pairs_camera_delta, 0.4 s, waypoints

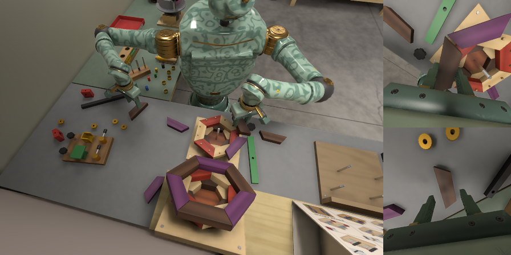R -285 -122 903, 0 50 87, -82 -50 29, 56. L 204 -22 762, 0 50 87, -96 24 -13, 36. Base. Camera 790, -1 -50 -87

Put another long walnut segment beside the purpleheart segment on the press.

R: position x=+1 y=+14 z=+27 rotation rx=-0.1 ry=+0.1 rz=+0.4 | L: position x=-3 y=+12 z=+17 rotation rx=-0.1 ry=-0.2 rz=-0.5 grip=-10 | base forward=-1 left=+0 turn_left=+0.0
